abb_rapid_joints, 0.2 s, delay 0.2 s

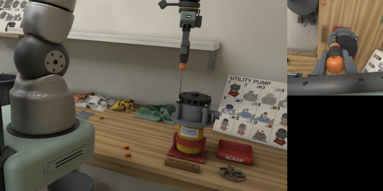R joints 9 12 -15 103 5 65 -138, 468 -173 399, 2 1 -100, 93 38 2, 31. Torso joints 583. Base. Camera -325 -480 448, 84 48 -25, 51 -86 7
MoveAbsJ [9.4,12.4,-15.2,102.7,4.5,64.8,-138.1], vmax, fine, tool0;
g_MoveTo 31.0;
Set_torso [583.4];
Set_base [0.0,0.0,0.0];

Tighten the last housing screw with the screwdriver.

MoveAbsJ [9.4,12.8,-15.1,103.3,4.7,63.7,-137.8], vmax, fine, tool0;
g_MoveTo 21.6;
Set_base [0.0,0.1,0.0];
